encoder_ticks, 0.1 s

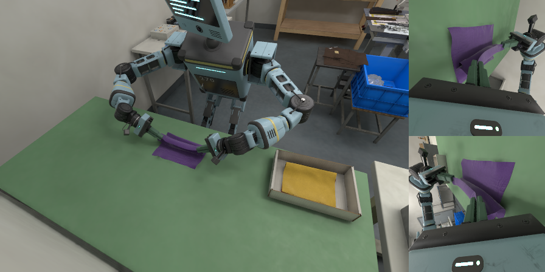R joints 114 44 -89 85 139 -54 1, 581 -105 62, -3 85 -53, 31 -49 -81, 3. L joints 115 46 -91 88 137 -50 4, 578 111 59, 2 -84 -54, -27 -52 81, 2. Torso joints 333. Base. Camera 1062 390 751, -60 -31 -73, -41 91 -5
3340,2545,1033,3011,3625,1433,2056,3,3353,2572,1009,3052,3611,1482,2096,2,333,0,0,2048

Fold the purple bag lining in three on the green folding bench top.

3337,2538,1034,2997,3627,1428,2051,6,3350,2565,1010,3039,3613,1477,2091,5,333,-34,0,2046
